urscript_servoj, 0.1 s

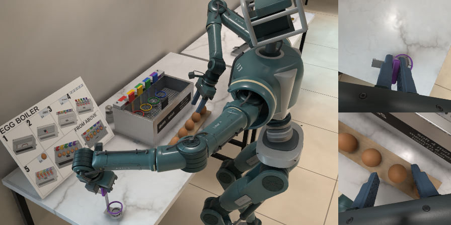R joints 113 22 -120 140 -119 57 90, 308 -28 94, 31 25 -92, 61 -80 -1, 55. L joints 97 77 -102 56 116 -94 -109, 416 572 127, 1 -39 -92, -100 -4 0, 9. Torso joints 374. Base. Camera -84 1220 1005, 31 -75 -59, -92 -38 -1
servoj([1.9666, 0.3812, -2.0958, 2.4391, -2.0787, 0.9968, 1.5681]) # right
rq_move(126) # right
servoj([1.6919, 1.3378, -1.7809, 0.9772, 2.0225, -1.6400, -1.8982]) # left
rq_move(233) # left
set_torso([0.374])
set_base([0.000, 0.000, 0.0000])

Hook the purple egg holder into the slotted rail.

servoj([1.7822, 1.3454, -1.7209, 1.0381, 1.9706, -1.7465, -1.8029]) # left
rq_move(254) # left
